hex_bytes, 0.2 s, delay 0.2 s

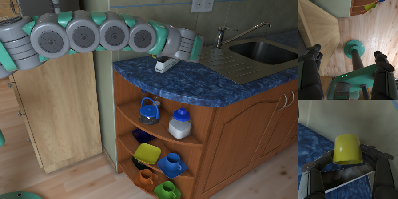R 74 336 982, -38 27 88, 62 -63 46, 59, tips 0 -40 145, 12 35 146, -12 38 146. L -365 209 913, 0 100 0, 44 0 -90, 126, tips 0 75 145, 12 -74 147, -12 -74 147. Camera 928, 3 55 84, 100 -5 0

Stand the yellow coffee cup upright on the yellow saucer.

90C7E072D8B46B1830A5A800800800800800800800800800800800800800800800000800800800800800800800800800
